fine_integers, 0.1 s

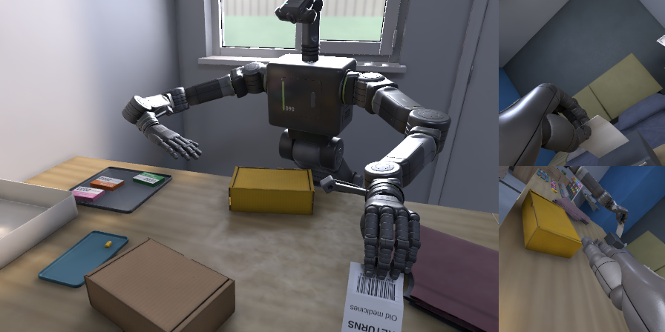R 527 -200 890, 3 34 -94, 11 93 34, 30, tips 55 104 74, 27 145 95, 4 153 102, -18 145 97, -40 123 85. L 811 453 981, 76 21 -62, -59 -16 -79, 0, tips 16 -42 123, 21 -54 124, 4 -54 124, -13 -52 121, -27 -52 110. Base. Camera 1251 525 1321, -77 -50 -40, -54 84 0
52680,-20012,88978,1771,30764,5424,3046,5534,10380,7425,2707,14526,9507,449,15327,10202,-1768,14464,9701,-3953,12254,8487,81054,45308,98082,-18535,14096,-6861,0,1551,-4188,12337,2092,-5355,12445,430,-5385,12410,-1254,-5179,12064,-2715,-5192,10957,0,0,0

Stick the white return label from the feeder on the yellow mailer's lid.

52590,-19974,89033,1772,30763,5404,3038,5510,10355,7402,2651,14526,9518,453,15283,10205,-1777,14466,9696,-3951,12256,8482,79901,45114,99801,-18313,13929,-7075,0,1562,-4711,12123,2059,-4870,12252,375,-5204,12385,-1252,-5158,12054,-2704,-5188,10957,-2,-13,1
